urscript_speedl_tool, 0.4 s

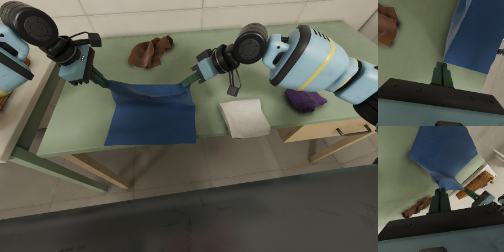R -7 343 376, -71 69 15, -51 -36 -78, 2. L -280 358 390, 21 95 22, 4 22 -97, 2. Base. Head -8 58. Camera 1282, 0 85 53, 100 0 0

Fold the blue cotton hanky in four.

speedl(in_tool([0.041, 0.038, -0.005, 0.13, -0.15, -0.49]), a=5) # right
rq_move(255) # right
speedl(in_tool([0.000, 0.065, -0.008, 0.26, 0.01, 0.06]), a=5) # left
rq_move(254) # left
set_base([0.000, 0.000, 0.000])
set_head([0.00, 0.00])
